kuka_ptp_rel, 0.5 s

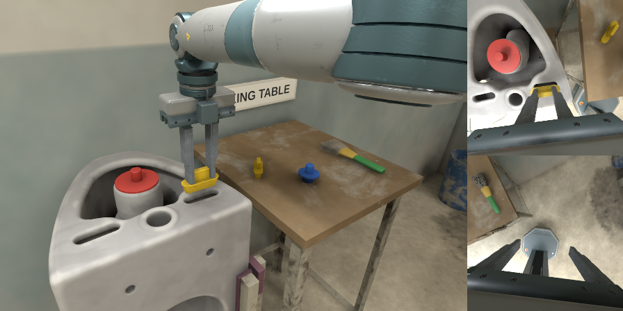R joints 115 19 -79 125 -60 91 -70, 362 -17 322, 0 0 -100, 0 -100 0, 128. L joints 69 121 -79 93 100 -83 2, 171 811 153, -1 0 -100, 50 -86 0, 35. Torso joints 721. Base. Camera -358 769 476, 88 -4 -47, -3 -100 2

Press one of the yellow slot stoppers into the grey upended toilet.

R: PTP_REL {A1 0.03, A2 -0.03, A3 0.02, A4 -0.07, A5 0.04, A6 0.03, A7 -0.02}
L: PTP_REL {A1 1.82, A2 -0.89, A3 -6.00, A4 0.12, A5 -1.17, A6 4.63, A7 0.14}
L: GRIP(25.3)
